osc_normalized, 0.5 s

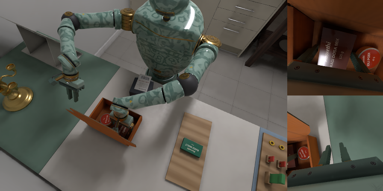R 654 -268 128, 47 3 -88, 5 -100 -1, 26. L 643 7 20, 17 1 -99, 3 -100 0, 98. Base. Camera 792 211 803, -42 -21 -88, -47 88 1

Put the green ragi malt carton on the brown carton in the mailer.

[0.000, 0.000, 0.000, 0.000, 0.000, 0.000, 0.52, -0.051, 0.039, 0.452, 0.007, 0.000, -0.090, -0.78, 0.000, 0.000, 0.000]
